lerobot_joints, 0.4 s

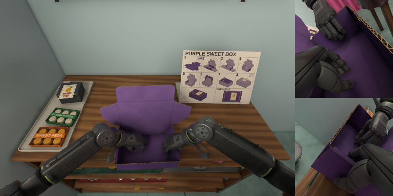R joints 24 45 -49 112 70 -66 -43, 380 -115 869, 1 -5 -100, 4 100 -5, 21, tips 13 24 104, 18 57 105, 4 59 105, -11 60 101, -23 58 92. L joints 20 34 -48 107 62 -57 -34, 397 38 857, 1 -13 -99, -22 97 -12, 19, tips 12 -24 104, 18 -55 106, 4 -56 105, -11 -56 102, -24 -58 91. Torso joints 800. Base. Camera 129 0 1472, 70 -1 -72, -1 -100 0
{"right_j1.pos": 24.1, "right_j2.pos": 45.0, "right_j3.pos": -48.5, "right_j4.pos": 112.1, "right_j5.pos": 69.5, "right_j6.pos": -66.1, "right_j7.pos": -42.9, "right_grip.pos": 26, "right_thumb_x.pos": 13.2, "right_thumb_y.pos": 24.3, "right_thumb_z.pos": 104.1, "right_index_x.pos": 18.3, "right_index_y.pos": 57.2, "right_index_z.pos": 104.7, "right_middle_x.pos": 3.5, "right_middle_y.pos": 59.4, "right_middle_z.pos": 104.6, "right_ring_x.pos": -10.6, "right_ring_y.pos": 59.6, "right_ring_z.pos": 101.4, "right_little_x.pos": -23.2, "right_little_y.pos": 57.7, "right_little_z.pos": 91.5, "left_j1.pos": 20.4, "left_j2.pos": 33.9, "left_j3.pos": -47.5, "left_j4.pos": 107.2, "left_j5.pos": 61.8, "left_j6.pos": -57.1, "left_j7.pos": -34.0, "left_grip.pos": 23, "left_thumb_x.pos": 12.3, "left_thumb_y.pos": -24.1, "left_thumb_z.pos": 104.2, "left_index_x.pos": 18.1, "left_index_y.pos": -55.2, "left_index_z.pos": 105.7, "left_middle_x.pos": 3.6, "left_middle_y.pos": -55.8, "left_middle_z.pos": 105.5, "left_ring_x.pos": -10.6, "left_ring_y.pos": -55.9, "left_ring_z.pos": 101.8, "left_little_x.pos": -23.6, "left_little_y.pos": -57.8, "left_little_z.pos": 91.1, "t1.pos": 800.0, "forward.pos": 0.0, "left.pos": 0.0, "turn_left.pos": 0.0}

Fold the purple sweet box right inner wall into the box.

{"right_j1.pos": 19.6, "right_j2.pos": 47.4, "right_j3.pos": -44.4, "right_j4.pos": 109.7, "right_j5.pos": 80.7, "right_j6.pos": -59.4, "right_j7.pos": -53.7, "right_grip.pos": 6, "right_thumb_x.pos": 17.1, "right_thumb_y.pos": 52.5, "right_thumb_z.pos": 90.7, "right_index_x.pos": 17.3, "right_index_y.pos": 41.9, "right_index_z.pos": 100.6, "right_middle_x.pos": 3.6, "right_middle_y.pos": 49.9, "right_middle_z.pos": 102.4, "right_ring_x.pos": -10.6, "right_ring_y.pos": 58.4, "right_ring_z.pos": 101.5, "right_little_x.pos": -22.7, "right_little_y.pos": 55.2, "right_little_z.pos": 91.6, "left_j1.pos": 19.8, "left_j2.pos": 33.8, "left_j3.pos": -47.7, "left_j4.pos": 106.0, "left_j5.pos": 62.3, "left_j6.pos": -56.0, "left_j7.pos": -35.4, "left_grip.pos": 39, "left_thumb_x.pos": 13.6, "left_thumb_y.pos": -10.6, "left_thumb_z.pos": 106.2, "left_index_x.pos": 18.1, "left_index_y.pos": -55.1, "left_index_z.pos": 105.7, "left_middle_x.pos": 3.7, "left_middle_y.pos": -55.7, "left_middle_z.pos": 105.5, "left_ring_x.pos": -10.6, "left_ring_y.pos": -55.5, "left_ring_z.pos": 102.5, "left_little_x.pos": -23.5, "left_little_y.pos": -58.0, "left_little_z.pos": 91.2, "t1.pos": 798.5, "forward.pos": -0.1, "left.pos": -0.1, "turn_left.pos": 0.0}
